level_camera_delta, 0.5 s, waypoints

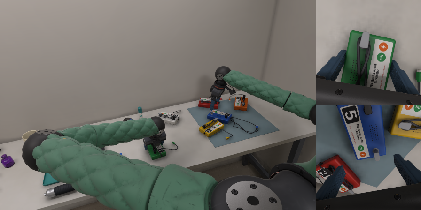R 288 747 1134, -14 99 9, -54 0 -84, 93. L -90 821 879, -13 92 37, 94 0 34, 80. Camera 845, -4 54 84, 100 8 0

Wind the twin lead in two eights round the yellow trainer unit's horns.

R500500499500500500500 L550420500500500500488
